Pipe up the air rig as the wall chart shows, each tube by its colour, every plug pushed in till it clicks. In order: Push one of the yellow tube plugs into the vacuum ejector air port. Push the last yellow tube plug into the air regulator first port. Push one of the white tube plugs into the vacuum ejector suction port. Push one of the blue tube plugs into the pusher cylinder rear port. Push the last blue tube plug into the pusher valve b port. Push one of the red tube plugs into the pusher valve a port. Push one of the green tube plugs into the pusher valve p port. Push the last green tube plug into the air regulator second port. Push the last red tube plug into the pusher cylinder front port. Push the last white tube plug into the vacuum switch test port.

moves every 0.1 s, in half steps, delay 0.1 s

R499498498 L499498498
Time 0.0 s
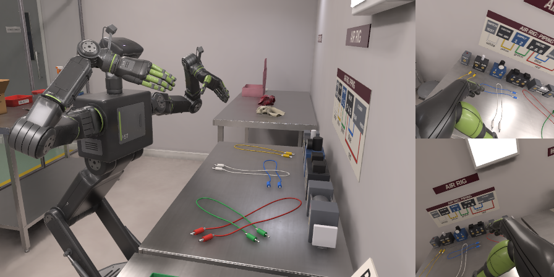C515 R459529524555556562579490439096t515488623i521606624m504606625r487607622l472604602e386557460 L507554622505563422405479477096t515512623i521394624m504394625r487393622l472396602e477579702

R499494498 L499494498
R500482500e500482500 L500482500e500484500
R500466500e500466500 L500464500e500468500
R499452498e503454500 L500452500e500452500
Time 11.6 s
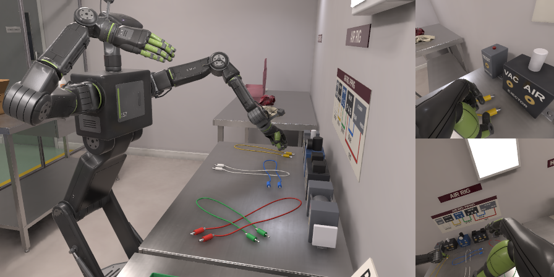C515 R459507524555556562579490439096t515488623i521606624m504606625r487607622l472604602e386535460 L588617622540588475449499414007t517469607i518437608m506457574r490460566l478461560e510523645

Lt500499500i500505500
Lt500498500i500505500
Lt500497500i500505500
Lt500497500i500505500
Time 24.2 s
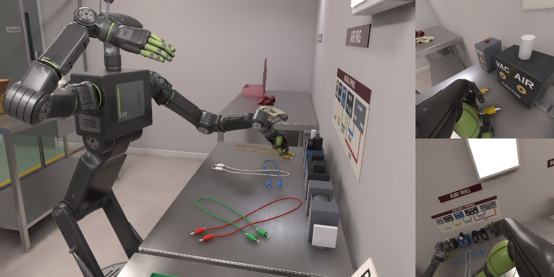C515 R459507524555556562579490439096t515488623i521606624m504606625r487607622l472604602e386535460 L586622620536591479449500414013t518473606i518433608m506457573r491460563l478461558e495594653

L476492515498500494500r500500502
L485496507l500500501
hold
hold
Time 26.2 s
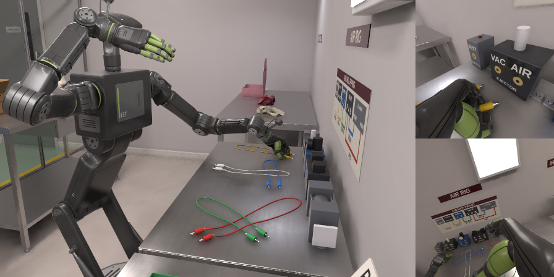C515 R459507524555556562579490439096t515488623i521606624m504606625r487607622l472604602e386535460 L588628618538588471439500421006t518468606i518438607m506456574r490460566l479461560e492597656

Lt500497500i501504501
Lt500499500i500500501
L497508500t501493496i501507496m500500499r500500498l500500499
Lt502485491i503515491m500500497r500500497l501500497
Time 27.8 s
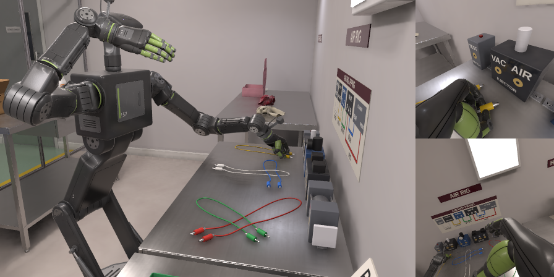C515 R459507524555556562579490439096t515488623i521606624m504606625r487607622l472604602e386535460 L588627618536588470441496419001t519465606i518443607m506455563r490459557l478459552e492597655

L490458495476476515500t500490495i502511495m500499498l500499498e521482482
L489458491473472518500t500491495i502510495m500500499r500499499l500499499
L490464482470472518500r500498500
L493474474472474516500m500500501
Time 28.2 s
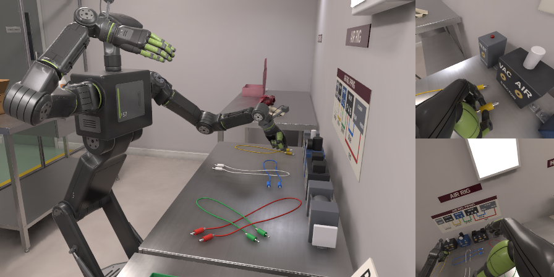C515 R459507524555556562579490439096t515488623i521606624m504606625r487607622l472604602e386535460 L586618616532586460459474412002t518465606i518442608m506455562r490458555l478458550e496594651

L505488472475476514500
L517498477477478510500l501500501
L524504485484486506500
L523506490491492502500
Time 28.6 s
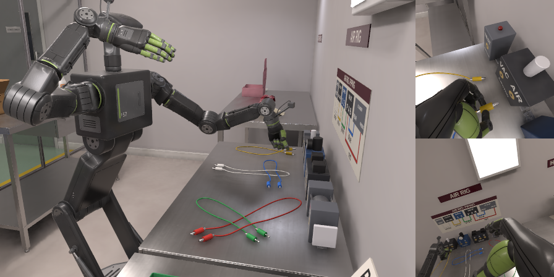C515 R459507524555556562579490439096t515488623i521606624m504606625r487607622l472604602e386535460 L588616610533580450478455414002t518465606i519442608m506454562r490456556l478458551e500591643

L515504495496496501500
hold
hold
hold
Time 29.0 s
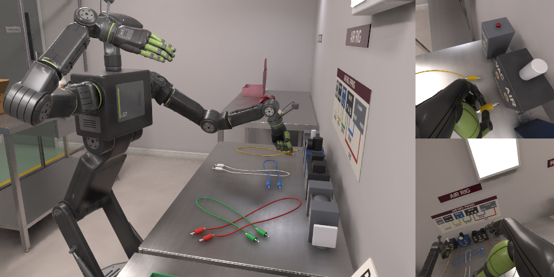C515 R459507524555556562579490439096t515488623i521606624m504606625r487607622l472604602e386535460 L591617609533579448480452414002t518465606i519442608m506454562r490456556l478458551e501589639

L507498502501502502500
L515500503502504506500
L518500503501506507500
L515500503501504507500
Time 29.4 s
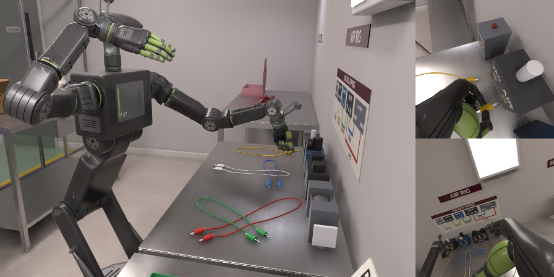C515 R459507524555556562579490439096t515488623i521606624m504606625r487607622l472604602e386535460 L594618609530580449480453414002t518465606i519442608m506454562r490456556l478458551e503586638

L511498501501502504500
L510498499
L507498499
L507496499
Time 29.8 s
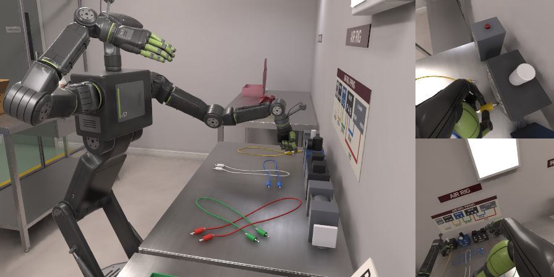C515 R459507524555556562579490439096t515488623i521606624m504606625r487607622l472604602e386535460 L596618609527581449480453414002t518465606i519442608m506454562r490456556l478458551e506582635

L509496498
L512496495
L513496494t502488494i502512493
L516494491t503486493i502514492
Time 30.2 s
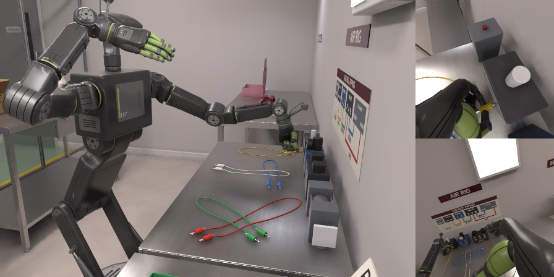C515 R458507524555556562579490439096t515488623i521606624m504606625r487607622l472604602e386535460 L598618609527581449480453414002t516465606i518442608m506454562r490456556l478458551e507579633

L516496489t504484492i503515491
L519496489t505482490i503517489
L521494487t505481489i502519487
L521494487t506480489i504520487
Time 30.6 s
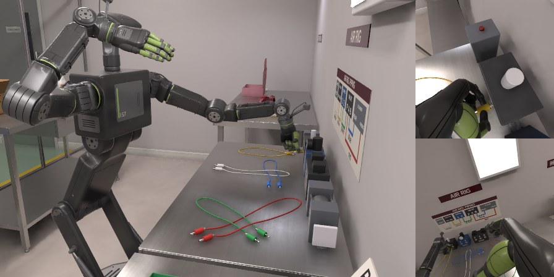C515 R458506524555556562579489440096t515488623i521606624m504606625r487607622l472604602e386535460 L600618608527582449481453414001t514464605i519442607m506454562r490456556l478458551e508575630

L518494484i504520487
hold
L515498487
L514500488
L508498491
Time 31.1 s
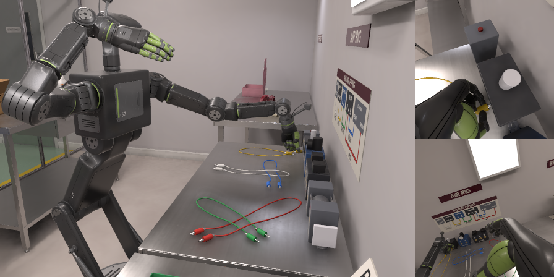C515 R458506524555556562579489439096t515488623i521606624m504606625r487607622l472604602e386535460 L601618608527582449481453414000t512464604i519442607m506454562r490456556l478458551e509573629

L500498494
L497498497
L496500498
L496500498
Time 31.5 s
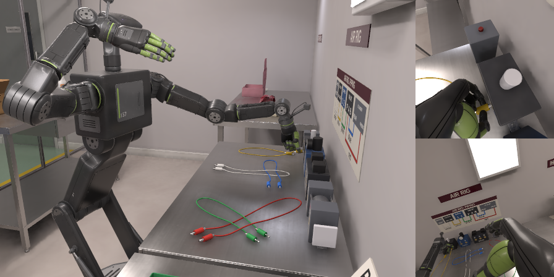C515 R459507524555556562579490439096t515488623i521606624m504606625r487607622l472604602e386535460 L600618608528581449481453414000t514464605i519442608m506454562r490456556l478458551e508576631

L496498498500502500500
hold
L499500498
hold
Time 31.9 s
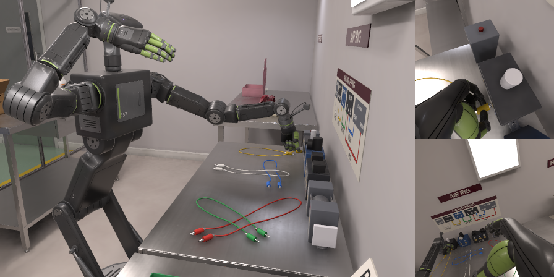C515 R459507524555556562579490439096t515488623i521606624m504606625r487607622l472604602e386535460 L600618608527581449480453414001t515464605i519442608m506454562r490456556l478458551e508577632

hold
L503498497
L505498496
L510498494
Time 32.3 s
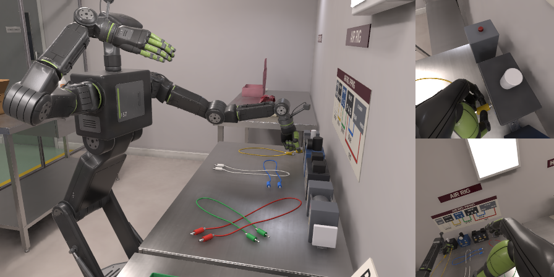C515 R459507524555556562579490439096t515488623i521606624m504606625r487607622l472604602e386535460 L600618608527582449480453414001t514464605i519442608m506454562r490456556l478458551e508576631

L515496493
L521496490
L524496488
L521494487
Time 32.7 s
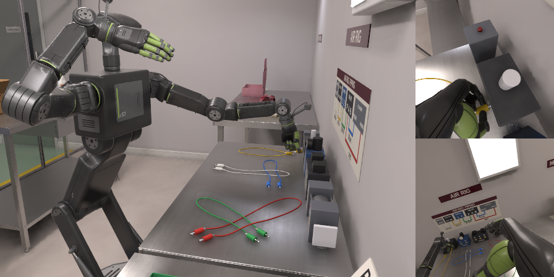C515 R458506524555555562579489439096t515488623i521606624m504606625r487607622l472604602e386535460 L601618608527582449481453414000t512464604i519442608m506454562r490456556l478458551e509572629

L516494489
L515496487
L514498485
L514500488
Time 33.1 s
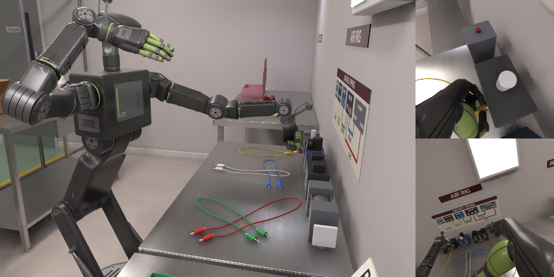C515 R458506524555556562579489439096t515488623i521606624m504606625r487607622l472604602e386535460 L602618608527582449481453414000t512463604i519442607m506454562r490456556l478458551e510570627

L513500491
L513498494
L515496495
L515496493
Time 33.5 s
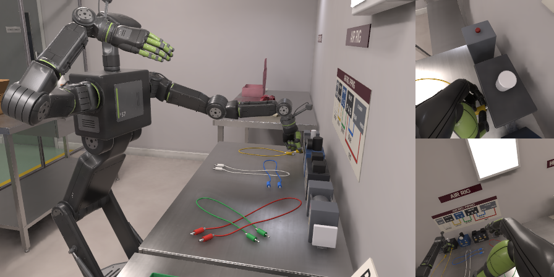C515 R458506524555555562579489439096t515488623i521606624m504606625r487607622l472604602e386535460 L602618608527582449481453414000t512464604i519442607m506454562r490456556l478458551e510570628

L512494490
L509496492
L505498496
L499500498
